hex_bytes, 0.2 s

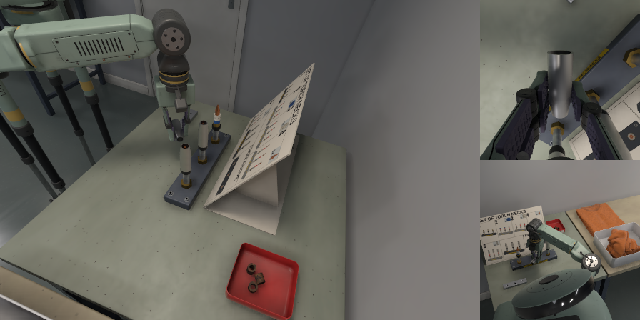R -111 419 498, 0 100 0, 94 0 35, 24. Base. Camera 526, 10 71 70, 99 -14 0

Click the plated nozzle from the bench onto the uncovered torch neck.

8AD78879C81780245CFF4800800800
